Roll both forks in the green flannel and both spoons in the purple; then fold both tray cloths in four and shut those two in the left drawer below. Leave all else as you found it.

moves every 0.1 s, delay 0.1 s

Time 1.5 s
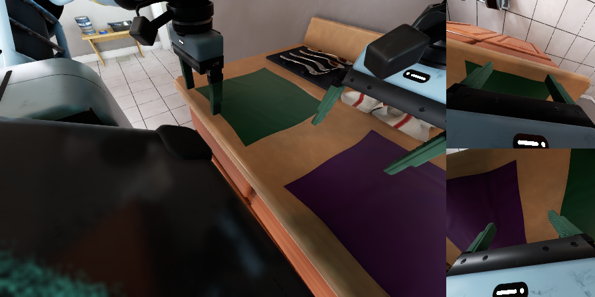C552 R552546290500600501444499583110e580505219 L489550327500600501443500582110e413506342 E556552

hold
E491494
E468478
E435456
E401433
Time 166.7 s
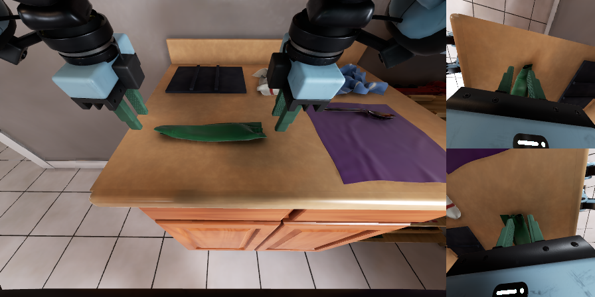C548 R528545310500599515498515401029e601507280 L457547313500599515502485599029e390510276 E500549

R501496501494500500500e497497500 L499496502493500500500
R501498501497500500500 Le502497500
hold
R500500500
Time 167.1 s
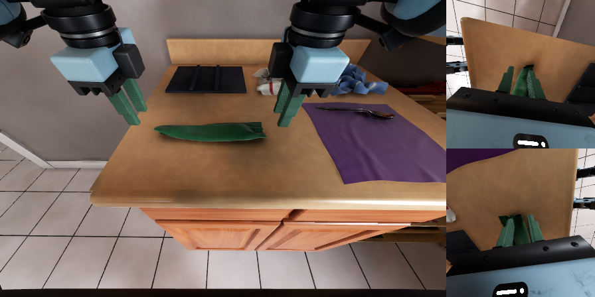C548 R529544310500600508498508400029e600506281 L457546314500600509502491600029e391509276 E500549

L499500500
hold
L500500500 B500498500
B500495500
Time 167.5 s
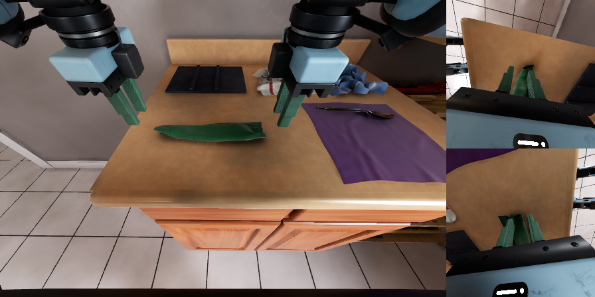C548 R529544310500600509498509400029e600506281 L457546314500600509502491600029e391509276 E500549

B500492500
B501489500
B501485500
B501482500
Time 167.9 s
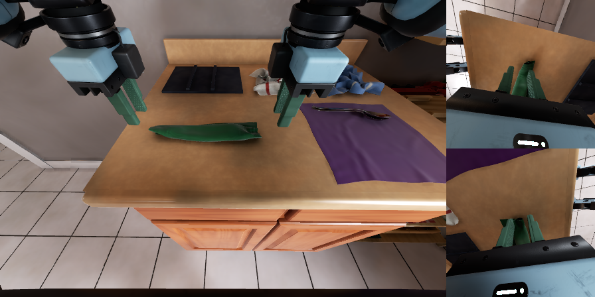C548 R529544310500600509498509400029e600506281 L457546314500600509502491600029e391509276 E500549

B501479500
B501476500
B501474500
B501472500
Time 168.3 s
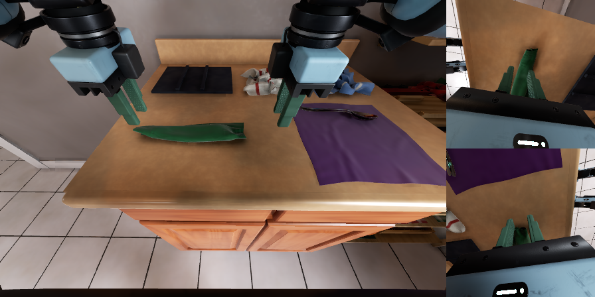C548 R529544310500600509498509400029e600506281 L457546314500600509502491600029e391509276 E500549

B501469500
B501467500
B501465500
B501464500
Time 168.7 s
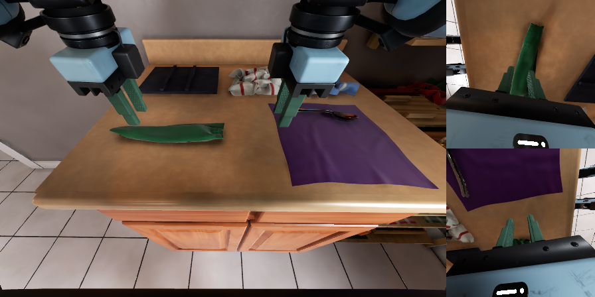C548 R529544310500600509498509400029e600506281 L457546314500600509502491600029e391509276 E500549

B501463500
B501462500
B502461500
B502461499
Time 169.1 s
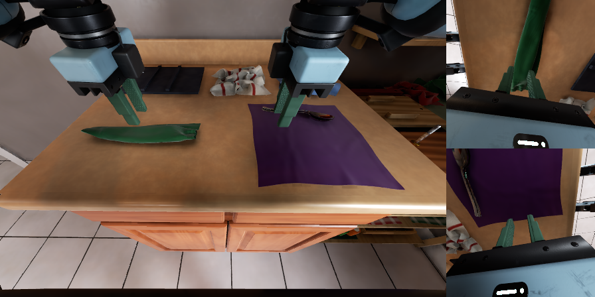C548 R529544310500600509498509400029e600506281 L457546314500600509502491600029e391509276 E500549

B502461499
B501461500
B501461501
B501462500
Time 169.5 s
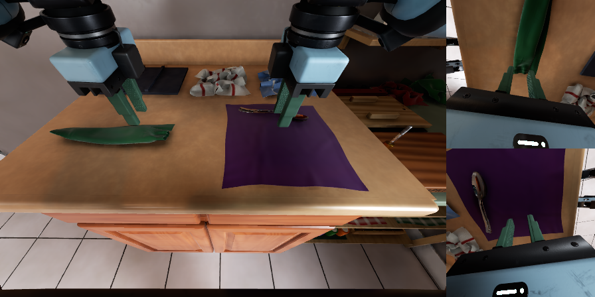C548 R529544310500600509498509400029e600506281 L457546314500600509502491600029e391509276 E500549

B502464500
B502465500
B501466500
B501468500
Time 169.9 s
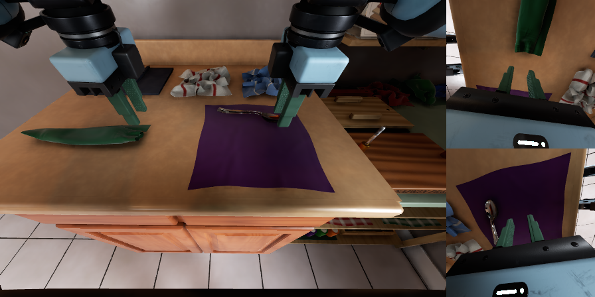C548 R529544310500600509498509400029e600506280 L457546314500600509502491600029e391509276 E500549

B501471500
B501473500
B501476500
B501478500
